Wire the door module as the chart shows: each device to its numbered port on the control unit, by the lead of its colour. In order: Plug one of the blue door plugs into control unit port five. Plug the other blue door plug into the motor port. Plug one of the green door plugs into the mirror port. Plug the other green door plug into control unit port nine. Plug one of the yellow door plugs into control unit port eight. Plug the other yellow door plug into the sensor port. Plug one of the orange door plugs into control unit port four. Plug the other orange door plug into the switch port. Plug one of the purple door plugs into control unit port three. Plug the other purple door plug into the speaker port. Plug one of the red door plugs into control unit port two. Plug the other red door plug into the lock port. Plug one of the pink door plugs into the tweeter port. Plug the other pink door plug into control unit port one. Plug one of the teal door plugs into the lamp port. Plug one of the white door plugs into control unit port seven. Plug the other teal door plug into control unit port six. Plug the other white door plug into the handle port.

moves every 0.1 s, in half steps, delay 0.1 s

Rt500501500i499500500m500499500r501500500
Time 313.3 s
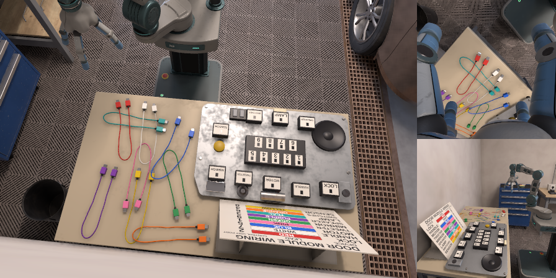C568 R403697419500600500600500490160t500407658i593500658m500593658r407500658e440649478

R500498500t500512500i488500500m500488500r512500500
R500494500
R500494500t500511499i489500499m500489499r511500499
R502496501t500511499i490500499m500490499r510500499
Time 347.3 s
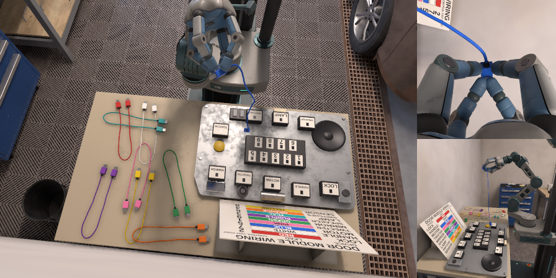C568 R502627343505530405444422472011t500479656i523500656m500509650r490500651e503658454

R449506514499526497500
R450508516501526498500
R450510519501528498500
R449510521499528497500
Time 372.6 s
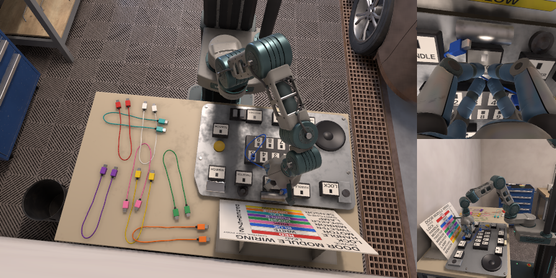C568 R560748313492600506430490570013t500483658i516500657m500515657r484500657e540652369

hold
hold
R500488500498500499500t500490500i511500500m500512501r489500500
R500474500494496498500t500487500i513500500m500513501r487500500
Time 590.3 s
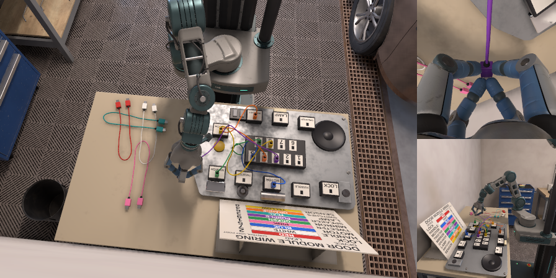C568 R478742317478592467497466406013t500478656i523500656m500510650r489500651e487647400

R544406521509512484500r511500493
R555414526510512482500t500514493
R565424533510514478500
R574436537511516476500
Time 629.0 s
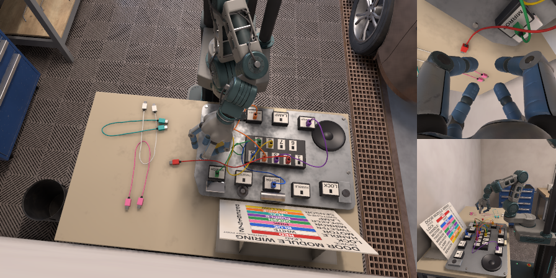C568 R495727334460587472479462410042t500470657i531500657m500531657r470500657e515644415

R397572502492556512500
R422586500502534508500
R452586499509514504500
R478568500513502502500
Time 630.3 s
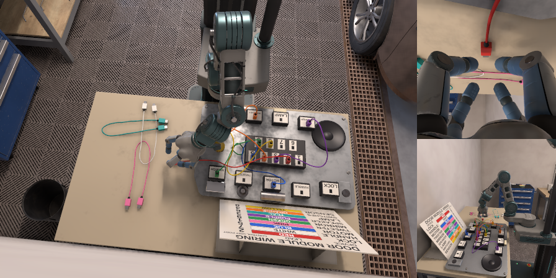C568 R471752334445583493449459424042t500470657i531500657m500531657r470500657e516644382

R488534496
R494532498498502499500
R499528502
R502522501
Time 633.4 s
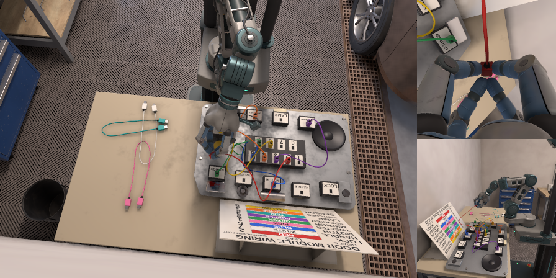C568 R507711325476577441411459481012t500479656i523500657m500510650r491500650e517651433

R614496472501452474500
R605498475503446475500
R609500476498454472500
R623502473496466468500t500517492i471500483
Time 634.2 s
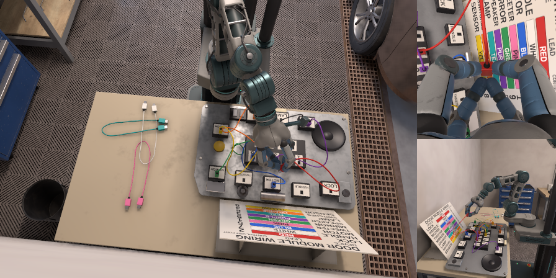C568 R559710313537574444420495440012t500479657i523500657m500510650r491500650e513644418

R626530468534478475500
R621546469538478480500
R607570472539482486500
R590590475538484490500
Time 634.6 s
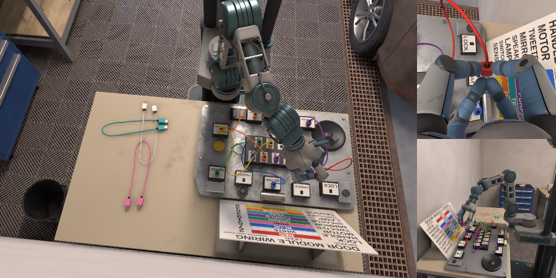C568 R585718308555578470431523432012t500479657i523500657m500510650r491500650e521642391

R565596484532490493500
R537592489526494498500
R515570496517498500500
R506546499510498500500
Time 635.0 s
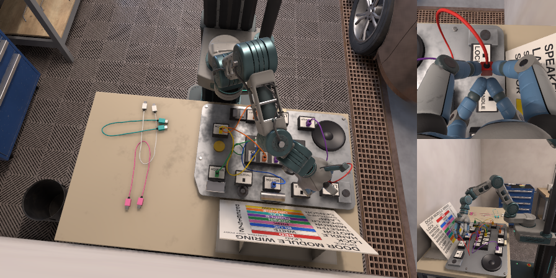C568 R597738305559581493436541435012t500479657i523500657m500510650r491500650e532653364

R500522500504500501500
R500508500
hold
hold
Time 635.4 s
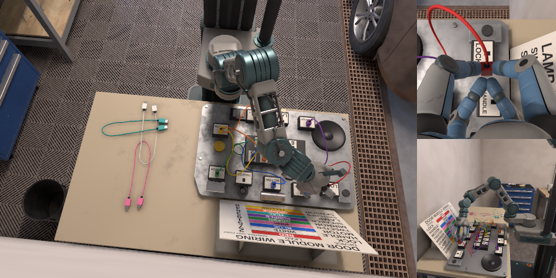C568 R597741305558581495436542436012t500479657i523500657m500510650r491500650e532655362

hold
R513500499t500515492i474500484m500491494r509500494
R528500498498502499500t500514494i475500486m500493496r507500496
R541502497497502501500t500513494i477500487m500494497r506500497
R546504497497504501500t500512494i478500488m500495497r505500497
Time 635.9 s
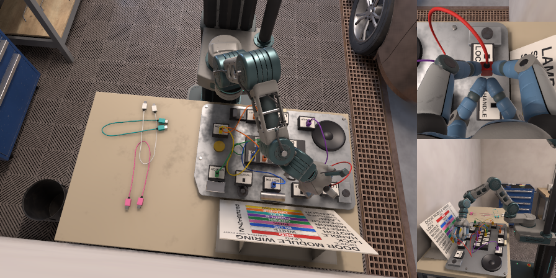C568 R600741304559581494436542436012t500479657i523500657m500510650r491500651e534655362

R543510498m500495497r505500497
R537516496497502501500t500511495i479500489r504500497
R521522498496502499500m500496498
R507526500
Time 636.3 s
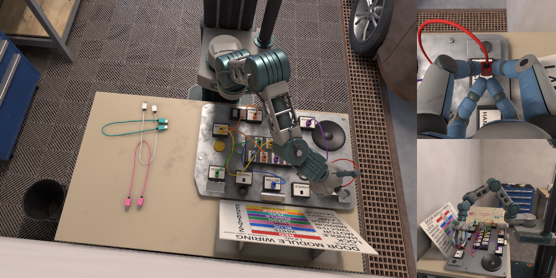C568 R610744303558581491434540436013t500478657i523500657m500511651r490500651e540657361

R499524502i480500489r504500498
R498520499500502500500
R498518499
R499514502
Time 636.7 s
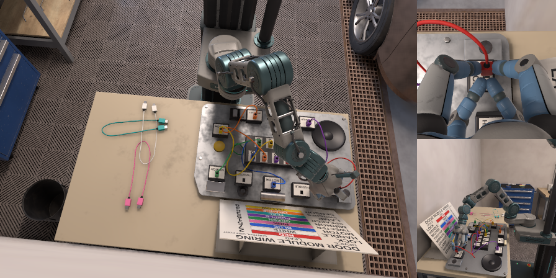C568 R610748303558581490434540436013t500478657i523500657m500511651r490500651e541658360

R499510502
R500508500
R500508500
hold
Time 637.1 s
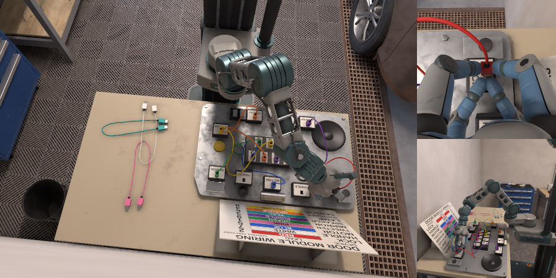C568 R610751303558581490434540437013t500478657i523500657m500511651r490500651e541659359

R497504501500500510500
R496502499504500519500
R497500501505502528500
R496498499506502531500
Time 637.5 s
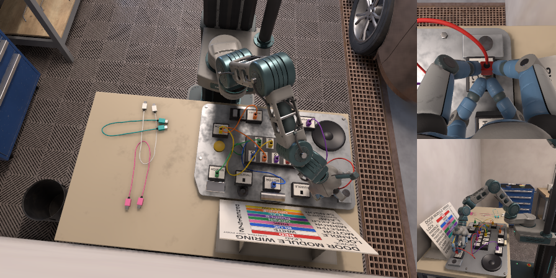C568 R609751304553584491432536437013t500478657i523500657m500511651r490500651e543659360

R496496499504502532500
R496496499505502535500
R496496499505502538500
R496496499505502538500
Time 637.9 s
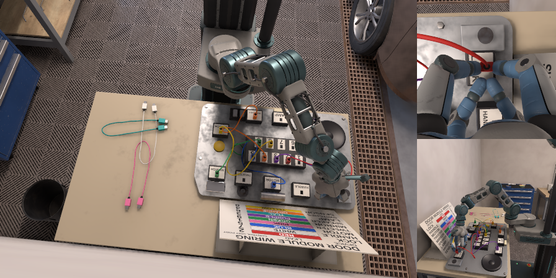C568 R609750304534594493425523438014t500478657i523500657m500511651r490500651e551659362

R498496499505502538500
R501496498504502539500
R504496498504500539500t500513494i481500491
R506496499503500538500
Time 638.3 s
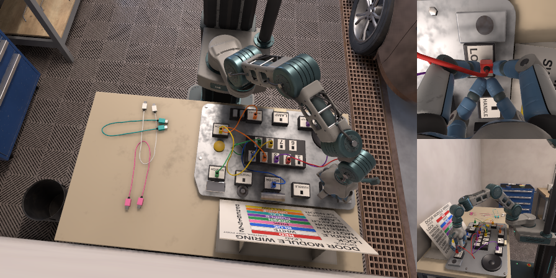C568 R608749303508600497420505440014t500478657i523500657m500511651r490500651e562664361

hold
R501502506499502504500
R495502504499502497500
R496502502499500497500
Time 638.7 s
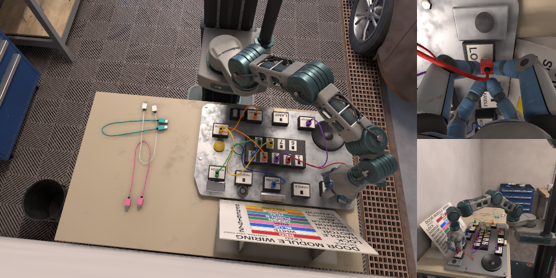C568 R608748304493600499420494440013t500478657i523500657m500511651r490500651e571670361

hold
hold
hold
hold
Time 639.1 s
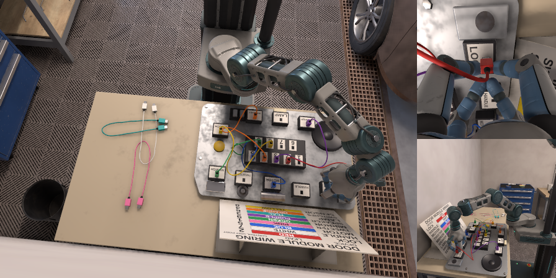C568 R608748304494600499420495440013t500478657i523500657m500511651r490500651e570670362

R497502501499500497500t500515493i476500488m500492496r508500496
R496504499498500496500t500522488i466500479m500482488r518500488
R496508499498500496500t500523487i465500478m500481487r519500487
R497512501t500523487i465500478
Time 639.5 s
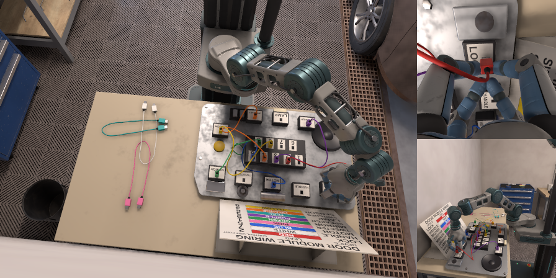C568 R608748304496600498420496440011t500479656i523500657m500510651r491500651e568668362

R499514502r518500487
R499516502
R500516500
R500518500
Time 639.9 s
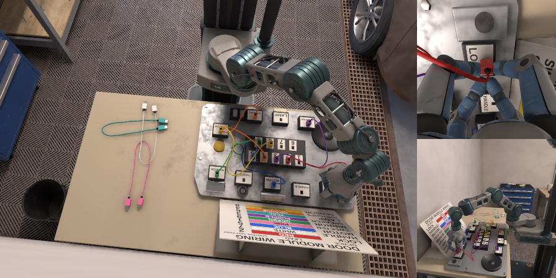C568 R608750304497600497420496440011t500480656i523500657m500509651r491500651e568668362

R500520500
R499520502
hold
R500516500
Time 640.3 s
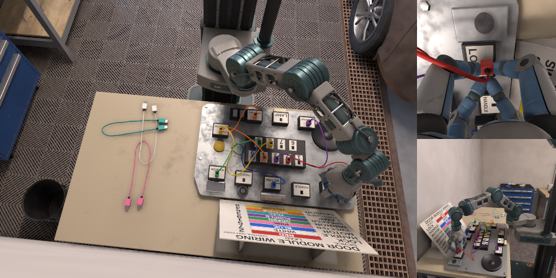C568 R608751304498600497420496440010t500480656i523500657m500509651r491500651e568668362

hold
hold
R500506500
R500500500
R500496500
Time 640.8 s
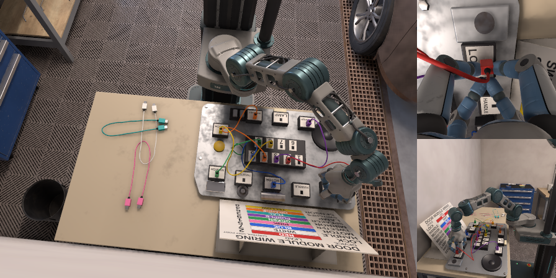C568 R608751304498600497420496440011t500480656i523500657m500509651r491500651e568668361

R500494500
hold
hold
Rt500520490i468500481m500485490r515500490
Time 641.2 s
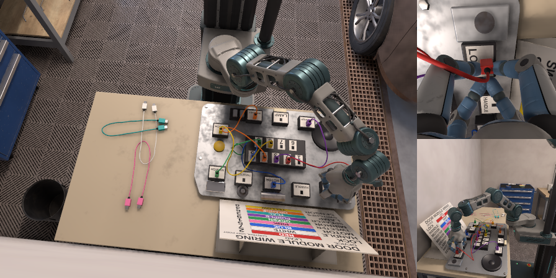C568 R608751304497600498420496440011t500479656i523500657m500509651r491500651e569668362

Rt500509495i482500490m500498498r502500498
Rt500496500i499500499m500514505r486500505
Rt500492501i506500501m500519507r480500507
Rt500492502i506500501
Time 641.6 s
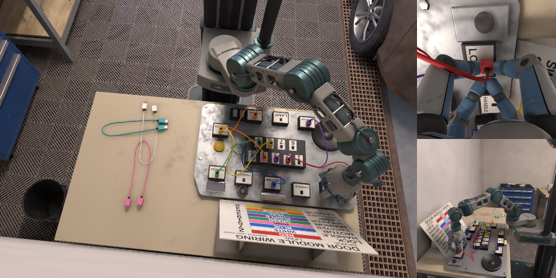C568 R608751304497600498420496440016t500477656i524500657m500513652r488500652e569668362

Rt500494501i506500500r490500503
Rt500498500i502500500
hold
Rt500501500
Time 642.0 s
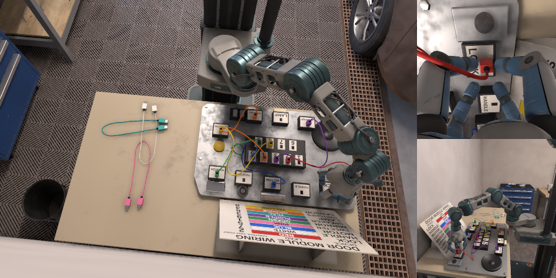C568 R608750304497600497420496440039t500470657i530500658m500529658r471500658e569668362

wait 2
R500478500498500499500t500499500i501500500m500502500r498500500
R497452501493500495500
R493416503490500490500
R480394501486500488500e447446534
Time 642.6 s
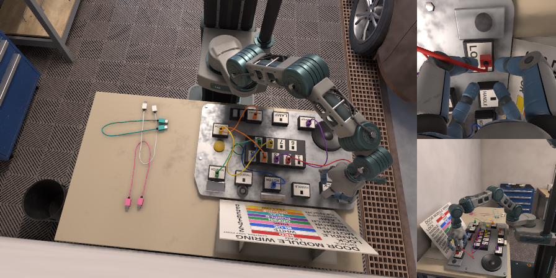C568 R608744304499600494420496440042t500469658i530500658m500530658r470500658e567666363

R441408498488498492500
R399438496492494497500
R375464494493482500500
R370478495492470502500
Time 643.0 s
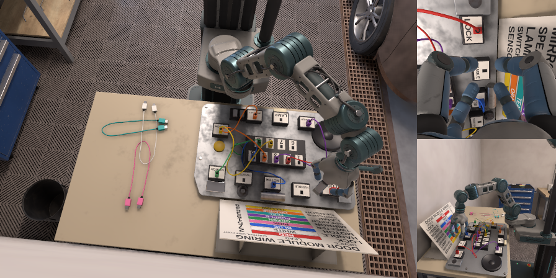C568 R590726303505599485424494436042t500469658i531500658m500530658r469500658e548652373

R367488496489460502500
R367494496488456504500
R366498497484456506500
R366500497481456506500
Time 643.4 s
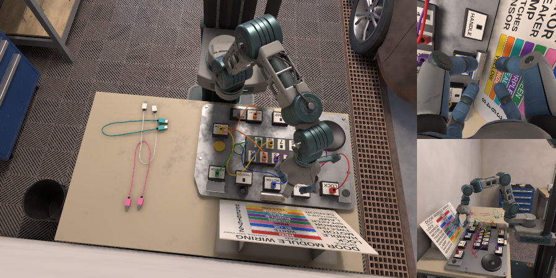C568 R562725302508597477447485417042t500469658i531500658m500530658r469500658e528645381

R367500496480460508500
R367500496479462512500
R369500497479464517500
R369500497478468518500
